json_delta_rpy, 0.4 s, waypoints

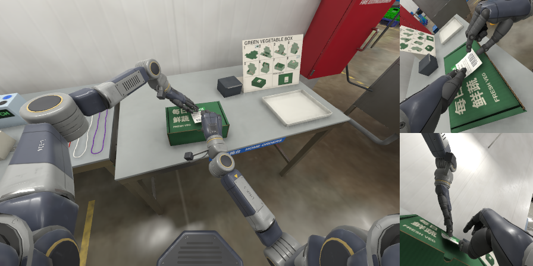R 572 -13 137, 84 17 -51, 51 6 86, 10, tips 15 28 124, 16 63 126, 7 43 73, -10 40 65, -22 39 59. L 632 111 101, -6 18 -98, -33 92 19, 31, tips 55 -104 74, 27 -144 97, 4 -155 100, -18 -145 97, -40 -123 85. Base. Head 0 50. Camera 108 0 589, 64 0 -77, 0 -100 0

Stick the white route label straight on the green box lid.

{"right": {"position": {"x": -12.2, "y": -2.3, "z": -0.6}, "rotation": {"roll": 0.0, "pitch": 0.2, "yaw": 0.0}, "grip": 0.07, "thumb": {"thumb_x": 0.2, "thumb_y": 2.7, "thumb_z": 0.2}, "index": {"index_x": 0.2, "index_y": -0.9, "index_z": 0.0}, "middle": {"middle_x": 0.0, "middle_y": 0.0, "middle_z": 0.9}, "ring": {"ring_x": 0.0, "ring_y": 1.0, "ring_z": 1.0}, "little": {"little_x": 0.2, "little_y": -0.3, "little_z": 0.2}}, "left": {"position": {"x": 0.8, "y": 3.8, "z": -7.8}, "rotation": {"roll": 2.6, "pitch": 1.4, "yaw": 0.7}, "grip": 0.16, "thumb": {"thumb_x": -0.5, "thumb_y": -0.2, "thumb_z": 0.2}, "index": {"index_x": 0.1, "index_y": 0.0, "index_z": 0.1}, "middle": {"middle_x": -6.3, "middle_y": 13.4, "middle_z": 13.4}, "ring": {"ring_x": 0.0, "ring_y": -0.2, "ring_z": 0.0}}, "base": {"forward": 0.1, "left": 0.0, "turn_left": 0.0}, "head": {"pan": 0.0, "tilt": -0.1}}
